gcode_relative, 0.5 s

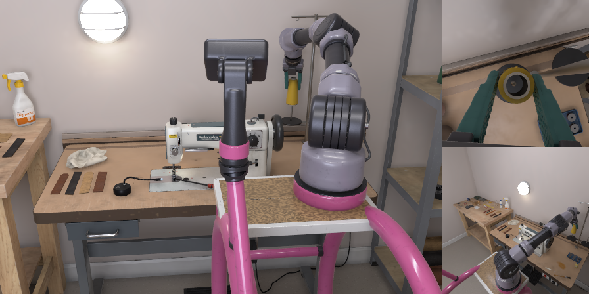R 1103 -215 262, 43 -16 -89, -34 -94 0, 41. Camera -789 278 822, 91 -9 -40, -10 -100 0

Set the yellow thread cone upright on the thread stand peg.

G91 G1 X0.4 Y0.0 Z-63.8 A0.0 B0.0 C0.0 S37.0
